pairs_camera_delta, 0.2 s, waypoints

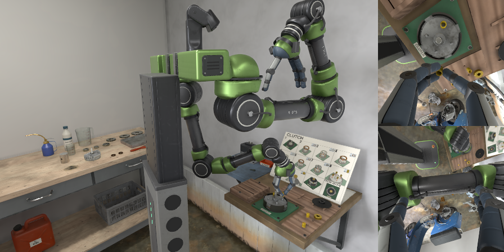R 315 -136 775, 3 96 27, 93 -13 34, 126, tips 0 -75 146, 12 74 147, -12 74 147. L 446 312 1105, 3 97 26, 100 -4 3, 3, tips 0 11 145, 12 -9 147, -12 -9 147. Base. Camera 1576, -4 -96 -27

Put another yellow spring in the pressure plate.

R: position x=+0 y=+0 z=+1 rotation rx=-0.1 ry=+0.0 rz=-0.1 | L: position x=-13 y=+25 z=+30 rotation rx=+0.4 ry=-2.0 rz=-0.4 grip=-3 thumb thumb_x=+0 thumb_y=-3 thumb_z=-1 index index_x=+0 index_y=+1 index_z=-1 middle middle_x=+0 middle_y=+3 middle_z=-1 | base forward=+0 left=+0 turn_left=+0.0
